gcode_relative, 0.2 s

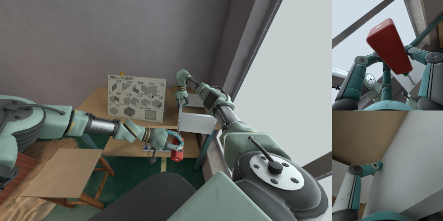R 579 -507 859, 1 0 -100, 69 72 1, 7, tips 0 -19 145, 4 6 145, -5 6 144. L 295 -268 928, -46 -76 -47, 31 36 -88, 24, tips 0 47 145, 7 -5 141, -2 -4 145. Base. Head -34 40. Camera 93 -48 1379, 63 -43 -65, -57 -82 0

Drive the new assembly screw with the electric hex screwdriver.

T1 G91 G1 X0.0 Y0.0 Z0.0 A0.0 B0.0 C0.0 S52.1
T2 G91 G1 X0.4 Y-0.6 Z-0.8 A0.0 B0.0 C0.0 S32.7
